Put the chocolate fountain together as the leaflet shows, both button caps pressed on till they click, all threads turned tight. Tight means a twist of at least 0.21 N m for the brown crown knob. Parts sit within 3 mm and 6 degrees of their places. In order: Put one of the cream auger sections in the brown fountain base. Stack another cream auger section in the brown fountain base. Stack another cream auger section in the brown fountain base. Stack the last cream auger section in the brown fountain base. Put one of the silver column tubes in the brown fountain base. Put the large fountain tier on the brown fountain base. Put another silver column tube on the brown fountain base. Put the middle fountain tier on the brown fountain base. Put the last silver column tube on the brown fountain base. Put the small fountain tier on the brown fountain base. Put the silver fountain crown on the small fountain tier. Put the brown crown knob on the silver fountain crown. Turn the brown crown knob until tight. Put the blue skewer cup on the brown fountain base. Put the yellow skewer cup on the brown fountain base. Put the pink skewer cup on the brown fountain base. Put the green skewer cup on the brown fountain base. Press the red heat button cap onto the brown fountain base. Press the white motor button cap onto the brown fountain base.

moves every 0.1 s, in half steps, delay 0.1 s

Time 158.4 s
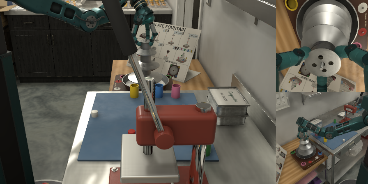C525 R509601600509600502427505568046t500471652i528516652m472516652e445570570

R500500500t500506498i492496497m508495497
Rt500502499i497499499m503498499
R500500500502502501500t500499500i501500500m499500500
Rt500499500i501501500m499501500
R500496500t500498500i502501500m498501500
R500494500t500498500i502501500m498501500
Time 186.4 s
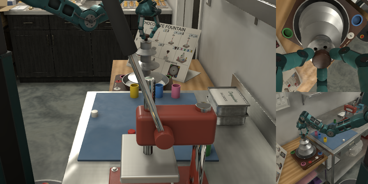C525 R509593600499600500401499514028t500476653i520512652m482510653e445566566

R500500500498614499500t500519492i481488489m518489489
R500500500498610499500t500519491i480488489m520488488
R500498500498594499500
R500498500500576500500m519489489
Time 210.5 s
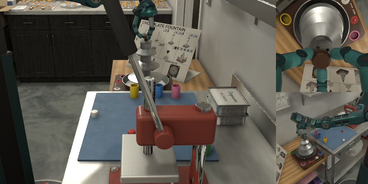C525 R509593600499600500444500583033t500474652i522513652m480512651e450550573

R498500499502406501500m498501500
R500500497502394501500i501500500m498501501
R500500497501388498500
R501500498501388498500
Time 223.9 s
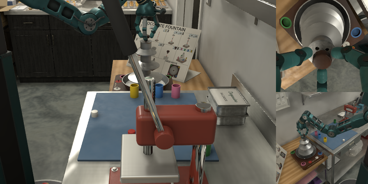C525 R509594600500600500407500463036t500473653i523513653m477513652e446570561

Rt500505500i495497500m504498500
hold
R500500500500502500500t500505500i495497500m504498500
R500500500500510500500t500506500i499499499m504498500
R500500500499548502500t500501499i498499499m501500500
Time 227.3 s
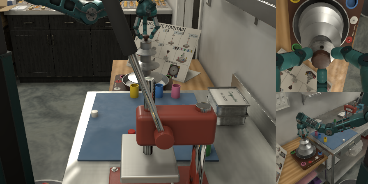C525 R508594600499600500406499534035t500473652i523513652m478513652e446563568

R501500498500392500500
R501500498500428500500
R501500498503470500500
hold
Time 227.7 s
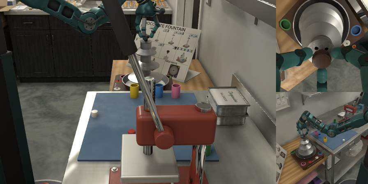C525 R509594600500600499407500463036t500473652i523513652m477513653e446570561

R500500500500500500500
hold
Rt500501501i499499501m502499500
R498498499500502500500t500504501i496498501m505497500
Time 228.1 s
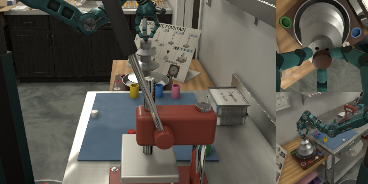C525 R509594600500600500407500462036t500473652i523513652m477513653e446570561

Ri496498500
R500500500500502500500t500506500i495497500m505497500
R500500500500508500500t500501500i495497500m505497500
R500500500499542502500t500504498i496498498m504498498
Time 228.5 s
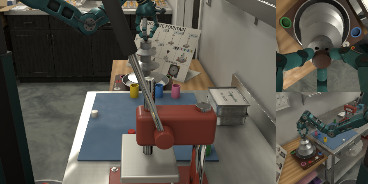C525 R509594600500600500407500463029t500477653i520511653m481511653e446570561

R500502500499584502500t500512494i486492492m514492492
R500502500500608500500t500521490i478487486m523487485
R499500502498612499500t500523488i474485483m527484482
R500500500498612499500t500522489m526485483
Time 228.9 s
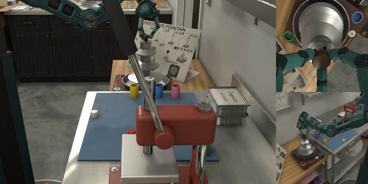C525 R509594600499600500403499522025t500478652i517510652m483510652e446564568

R500498500498610499500i475486484
R498498499500598500500
R500498500500580500500
R500498500500570500500
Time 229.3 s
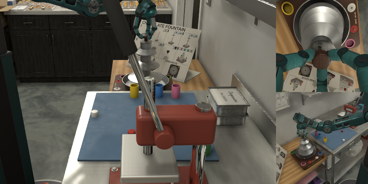C525 R509594600500600500443500582024t500478652i517510652m483510652e450549573

R498498499500552500500
Rt500519491i479488487m522487486
R498498499499506502500t500520491i478487487m523486486
Rt500522489i476486484m525485483
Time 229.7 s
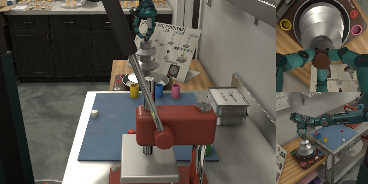C525 R509594600500600500469500595024t500478652i517510652m483510652e452540575

Rm525485483
Rt500521490i477486485m524485484
Rt500510496i488493494m512492494
R498498499500498500500t500499500i500500501m500500501
Ri501500500m499500500
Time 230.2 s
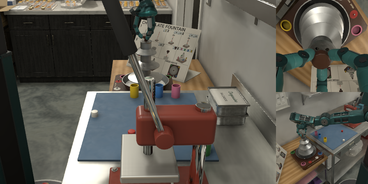C525 R509594600500600500469500595025t500478652i518510652m482510652e452538575

R498500499500496500500t500499500i501501500m499501500
R498500499502480501500t500498499i502501499m499501499
R500500500502452501500t500497499i503502499m498501499
R498500499500434500500
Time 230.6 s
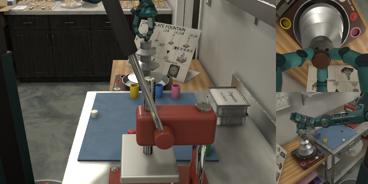C525 R509594600499600500460499592030t500475652i520511652m480512653e452541574

R498500499501420498500t500499500i502501500m498501500
R498500499501404498500i502501501
R500502497500392500500t500500501m498501501
R500500497500388500500
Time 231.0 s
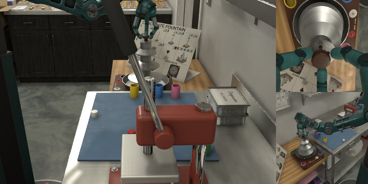C525 R508594600499600500414499551035t500474652i522513652m478512652e447559570

R501500498500386500500m499501500
R501500498501386498500
R501500498501412498500
R501500498501456498500
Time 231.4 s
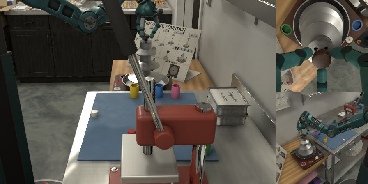C525 R509594600500600500404500473036t500473653i523513653m477513652e445569563

hold
hold
hold
hold
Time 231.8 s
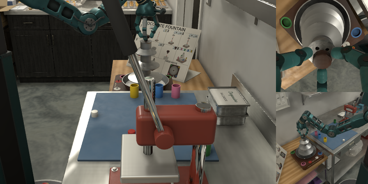C525 R509594600500600500407500463036t500473653i523513653m477513652e446570561

Rt500503500i497499500m502499500
Rt500505500i496497500m504498500
R498500499499502502500t500505500
R498500499499510502500t500505500i495497500m504498500
R499500502500546500500t500501500i495497500m504498500
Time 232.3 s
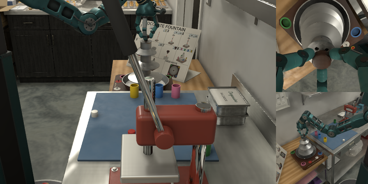C525 R509594600500600500406500466029t500477653i519511653m480511652e446570562

R499500502500586500500i500500499m502499500
R499500502500608500500t500510496i489494495m510494496
R499500502500614500500t500519491i480488488m519489489
R500500500498614499500t500525487i473484483m525485483
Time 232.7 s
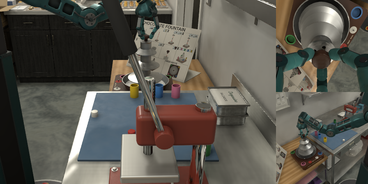C525 R508594600499600501403499524026t500477653i518510652m482510653e445566566

R500500500497610500500i474485483
R500498500497596500500
R500498500498578499500i475485484
R500498500500568500500t500522489i476485484m523486485
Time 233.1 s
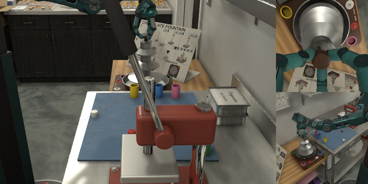C525 R509594600500600500449500586024t500478653i517510652m483510652e450549574

R498498499500548500500t500517493i482489490m516490491
R498498499500524500500i482489490m516490491
Rt500519491i481488488m518489489
Rt500520490i480487487m520488488
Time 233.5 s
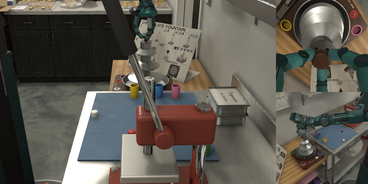C525 R509594600500600500470500595025t500478653i517510652m483510652e452539575

Rt500516493i484490491m515490492
R498498499500498500500t500507498i493495497m507496497
Rt500499500i500500501m500500501
R498498499500498500500t500499500i501500500m499500500
R498500499500496500500t500498500i501501500m499501500
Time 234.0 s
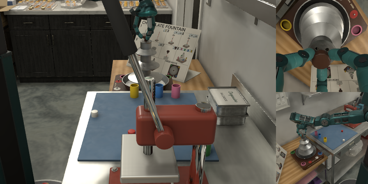C525 R509594600500600500469500595028t500476653i518511653m481511653e452539575

R498500499500476500500t500498499i502501499m499501499
R500500500500450500500t500496499i503502499m497502499
R498500499500434500500t500497500
R498500499500418500500i503502500
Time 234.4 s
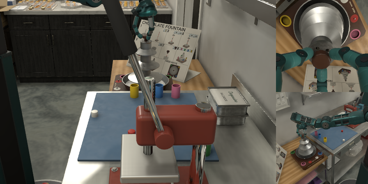C525 R509594600500600500447500585033t500473652i520512652m479512652e449551573

R498500499500402500500t500501500
R501500498500392500500t500501500
R501500498500388500500m500500501
R500500497500386500500
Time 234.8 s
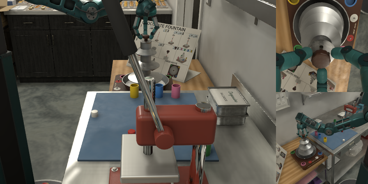C525 R508594600500600500405500530036t500473653i523513652m477513652e445565567

R500500497502388501500
R501500498503416500500
R501500498501460498500
R500500500500490500500
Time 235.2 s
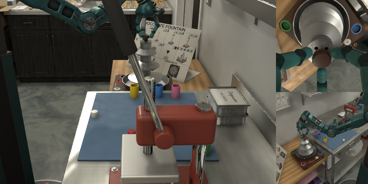C525 R509594600500600500407500464036t500473653i523513652m477513653e446570561

hold
R500500500t500502500m501499500
Rt500506500i496498501m505497500
hold
